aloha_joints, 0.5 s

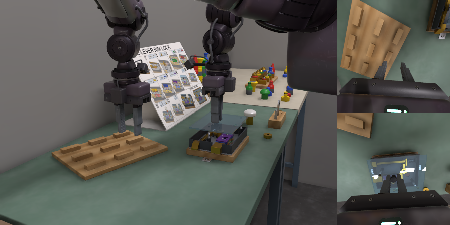R joints 106 1 -108 105 -69 11 -9, 356 64 945, 0 0 -100, 38 -92 0, 17. L joints 114 59 -123 109 -74 7 70, 446 297 943, 0 -1 -100, -93 -37 1, 39. Torso joints 746. Base. Camera -214 708 1208, 74 -61 -28, -64 -77 -2
[1.981, 1.029, -2.153, 1.908, -1.286, 0.125, 1.216, 0.35, 1.852, 0.012, -1.880, 1.825, -1.206, 0.188, -0.159, 0.15, 0.746, 0.000, 0.000, 0.000]

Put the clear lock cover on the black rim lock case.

[1.980, 1.030, -2.154, 1.908, -1.285, 0.124, 1.216, 0.35, 1.855, -0.005, -1.917, 1.824, -1.165, 0.182, -0.145, 0.00, 0.747, 0.000, 0.000, 0.000]
